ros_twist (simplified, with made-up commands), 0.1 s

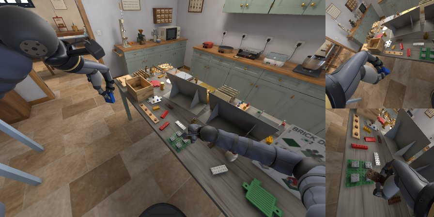R 511 -173 113, 3 3 -100, 100 9 3, 16, tips 18 25 107, 17 67 108, 6 45 63, -10 42 56, -22 42 51. L 463 203 481, 1 0 -100, -99 14 -1, 10, tips 15 -33 124, 25 -58 126, 6 -59 125, -10 -43 56, -22 -42 51. Base. Head 0 43. Camera 133 0 709, 73 0 -68, 0 -100 0

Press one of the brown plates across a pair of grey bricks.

right_twist: {linear: {x: 0.095, y: 0.053, z: -0.034}, angular: {x: 0.05, y: 0.00, z: -1.08}}
right_gripper: {position: 0.001}
right_thumb: {thumb_x: 0.000, thumb_y: 0.000, thumb_z: 0.000}
right_index: {index_x: 0.000, index_y: 0.000, index_z: 0.000}
right_middle: {middle_x: 0.000, middle_y: 0.000, middle_z: 0.000}
right_ring: {ring_x: 0.000, ring_y: 0.000, ring_z: 0.000}
right_little: {little_x: 0.000, little_y: 0.000, little_z: 0.000}
left_twist: {linear: {x: 0.000, y: 0.000, z: 0.000}, angular: {x: 0.00, y: 0.00, z: 0.00}}
left_gripper: {position: 0.000}
left_thumb: {thumb_x: 0.000, thumb_y: 0.000, thumb_z: 0.000}
left_index: {index_x: 0.000, index_y: 0.000, index_z: 0.000}
left_middle: {middle_x: 0.000, middle_y: 0.000, middle_z: 0.000}
left_ring: {ring_x: 0.000, ring_y: 0.000, ring_z: 0.000}
left_little: {little_x: 0.000, little_y: 0.000, little_z: 0.000}
cmd_vel: {linear: {x: 0.000, y: 0.000}, angular: {z: 0.00}}
head: {pan: 0.00, tilt: 0.00}
